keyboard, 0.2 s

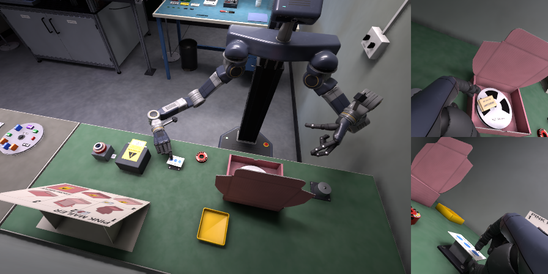R -165 818 475, 29 67 -68, 26 -74 -62, 9, tips 15 30 124, 16 64 125, 6 44 74, -10 40 66, -21 39 60. L 425 606 437, -85 51 12, -2 -26 97, 96, tips 15 12 122, 24 -104 125, 7 -106 125, -10 -40 66, -22 -39 60. Base. Camera 1699, 1 81 59, 100 -1 0

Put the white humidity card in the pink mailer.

R> x4 index 0 -1 0
